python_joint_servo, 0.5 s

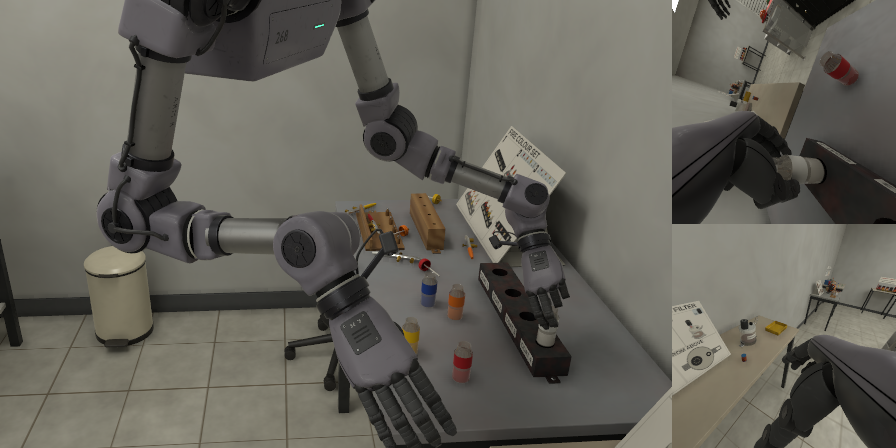R joints -23 2 123 -14 -58 63, 389 -301 317, 36 30 -88, 65 -76 0, 96, tips 15 -12 123, 26 105 124, 5 106 125, -16 106 122, -40 102 103. L joints 9 14 65 58 -57 -114, 484 296 111, 42 7 -90, -16 99 0, 29, tips 15 -24 125, 22 -69 125, 5 -67 126, -12 -43 56, -28 -40 50. Torso joints 785. Base. Camera 549 -909 826, -37 83 -42, 91 41 1
right.servo_j([-0.399, 0.027, 2.154, -0.247, -1.007, 1.105])
right.gripper.move(0.096)
right.move_thumb(0.015, -0.012, 0.123)
right.move_index(0.026, 0.105, 0.124)
right.move_middle(0.005, 0.106, 0.125)
right.move_ring(-0.016, 0.106, 0.122)
right.move_little(-0.040, 0.102, 0.103)
left.servo_j([0.164, 0.243, 1.138, 1.012, -0.993, -1.997])
left.gripper.move(0.029)
left.move_thumb(0.015, -0.024, 0.125)
left.move_index(0.022, -0.069, 0.125)
left.move_middle(0.005, -0.067, 0.126)
left.move_ring(-0.012, -0.043, 0.056)
left.move_little(-0.028, -0.040, 0.050)
torso.move(0.785)
base.move(0.000, 0.000, 0.000)

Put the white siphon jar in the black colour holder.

left.servo_j([0.186, 0.238, 1.078, 1.028, -0.975, -2.038])
left.gripper.move(0.014)
left.move_thumb(0.015, -0.035, 0.122)
left.move_index(0.023, -0.064, 0.124)
left.move_middle(0.005, -0.061, 0.123)
left.move_ring(-0.012, -0.042, 0.056)
left.move_little(-0.027, -0.040, 0.051)
